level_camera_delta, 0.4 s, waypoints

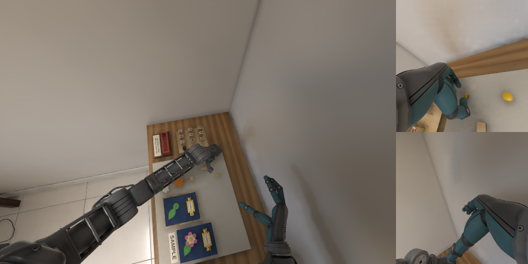R 185 558 96, -46 38 80, 66 -46 59, 96, tips 15 -12 123, 21 106 124, 4 106 125, -13 107 122. L 89 861 328, 0 100 -1, -75 0 -66, 16, tips 17 -25 107, 17 -69 107, 7 -43 74, -10 -40 66. Base. Camera 901, 0 87 50, 100 0 0

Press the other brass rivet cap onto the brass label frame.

R500500500 L499501499501500500499t500501501i500500500m500500500r500500500 B500500500
